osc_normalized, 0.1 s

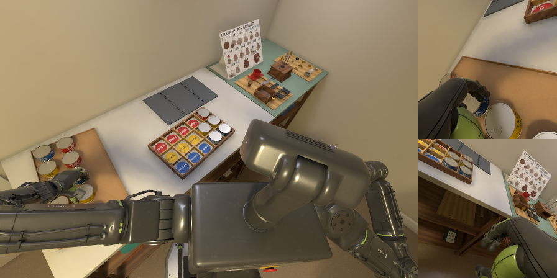R 275 -398 145, 7 5 -100, 92 38 9, 28, tips 15 25 124, 24 68 125, 6 69 125, -10 40 66, -22 39 59. L 236 551 70, -1 1 -100, -100 1 1, 81, tips 15 1 125, 24 -94 125, 6 -94 125, -10 -41 66, -21 -39 60. Base. Camera -90 165 851, 59 -14 -80, -7 -99 12

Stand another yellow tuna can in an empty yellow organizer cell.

[0.000, 0.000, 0.000, 0.000, 0.000, 0.000, 0.41, 0.000, 0.000, 0.000, 0.000, 0.000, 0.000, 0.000, 0.000, 0.000, 0.000, 0.000, 0.000, 0.000, 0.000, 0.000, -0.004, -0.002, -0.047, 0.000, 0.000, 0.000, -0.49, 0.000, 0.000, 0.000, 0.000, 0.006, 0.000, 0.000, 0.006, 0.000, 0.000, 0.000, 0.000, 0.000, 0.000, 0.000, 0.000, 0.000, 0.000]
